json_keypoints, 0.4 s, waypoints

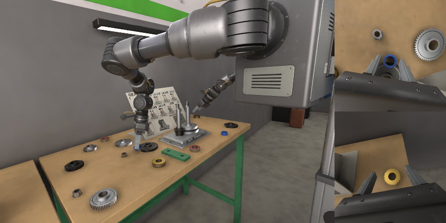R 777 -336 63, 69 15 -71, 22 -98 0, 80. L 570 308 31, 10 23 -97, 92 -39 0, 50. Base. Camera -150 630 358, 79 -57 -22, -60 -80 -6
{"right": {"points": [693.7, -354.6, 147.9, 765.9, -287.7, 63.1, 787.5, -384.9, 63.4]}, "left": {"points": [558.4, 280.6, 147.3, 602.2, 294.2, 31.0, 537.7, 321.7, 31.1]}, "base": [0.0, 0.0, 0.000]}

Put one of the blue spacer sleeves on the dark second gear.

{"right": {"points": [693.5, -354.8, 148.0, 765.7, -287.9, 63.3, 787.4, -385.1, 63.5]}, "left": {"points": [558.5, 282.1, 142.6, 584.1, 303.5, 26.3, 556.4, 315.4, 26.3]}, "base": [0.1, 0.1, 0.000]}
